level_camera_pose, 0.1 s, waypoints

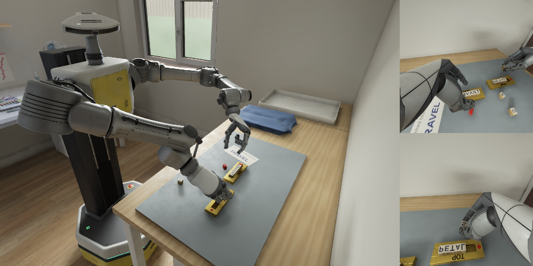R 100 533 525, 53 81 24, 54 -10 -84, 5, tips 16 34 134, 17 64 136, 7 49 68, -11 46 60. L 149 500 752, -34 82 -45, -83 -5 55, 26, tips 14 -21 134, 16 -81 135, 7 -47 80, -11 -43 71. Base. Camera 622, 1 50 87, 100 -2 0
R525633381553581524554490416005t500500500i500500500m500500500r500500500 L537625438466582455417495555026t500500500i500500500m500500500r500500500 B500500500

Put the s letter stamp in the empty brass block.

R518634380549581533570486430000t501512496i502489496r500499501 L537625438466582455417495555027i500500501r500500499 B500499500
